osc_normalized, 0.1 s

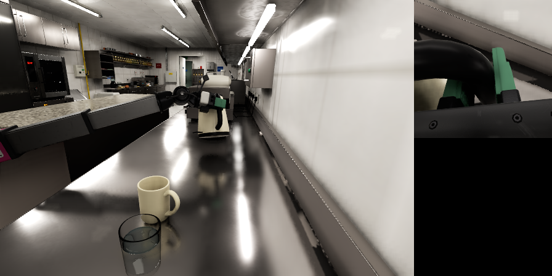R 1021 -459 236, 84 -50 -21, -39 -83 40, 23. Camera 389 -1144 358, 60 75 -28, 78 -62 2

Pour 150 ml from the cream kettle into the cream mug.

[0.070, 0.118, -0.027, 0.048, -0.028, -0.059, 1.00]
